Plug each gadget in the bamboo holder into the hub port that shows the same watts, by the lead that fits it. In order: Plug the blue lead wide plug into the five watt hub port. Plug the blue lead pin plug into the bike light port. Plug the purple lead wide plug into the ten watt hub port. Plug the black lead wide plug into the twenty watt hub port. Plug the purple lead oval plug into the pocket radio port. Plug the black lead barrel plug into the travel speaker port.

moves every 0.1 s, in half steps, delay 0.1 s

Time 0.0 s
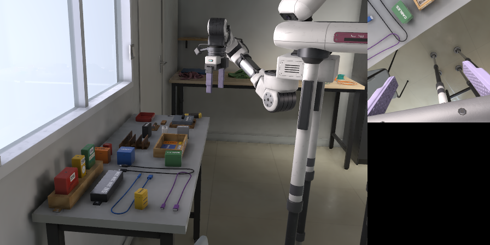C516 R531566602500600500542500591110e555534685

hold
R500494500
R500480500e500482500
R500464500e500464500
R500452500e500452500
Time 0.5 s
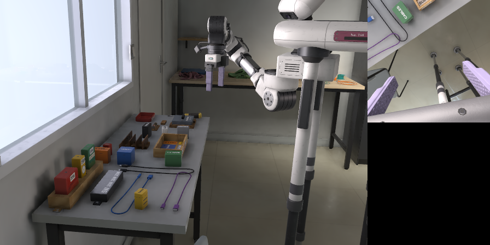C516 R531563602501600500542500591110e555533685

R500448500e500452498
R500450500e500454498
R500462500e500458500
R500480500e501470504
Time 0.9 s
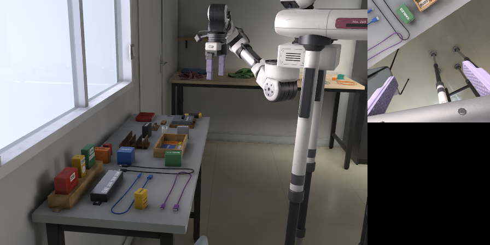C516 R531553602501600500542500591110e555523685

hold
hold
hold
hold
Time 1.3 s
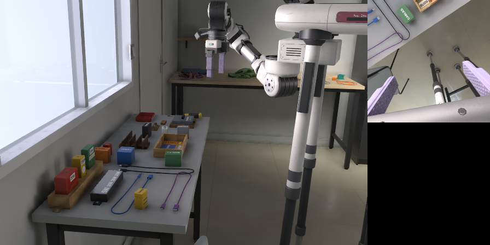C516 R531551602501600500542500591110e555519685

hold
B502504500
B506512500
B511521500
B514529500
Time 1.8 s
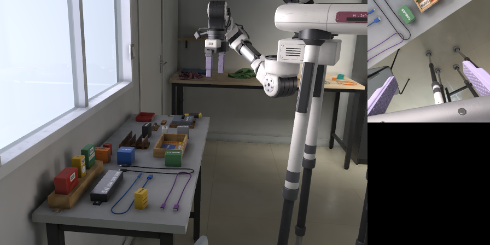C516 R530551601500600500542500591110e554519684

B516534500
B516534500
B514529500
B510520500
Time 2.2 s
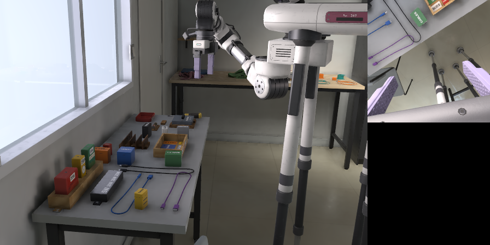C516 R518551592500600500542500591110e543519675

B505509500
hold
hold
hold
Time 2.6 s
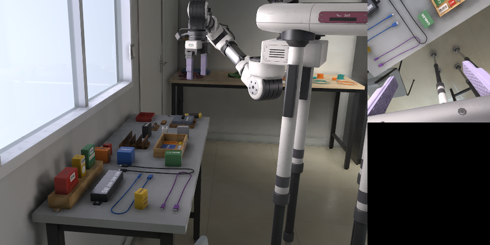C516 R513551588501600500542499591110e538519671

hold
hold
hold
hold
hold
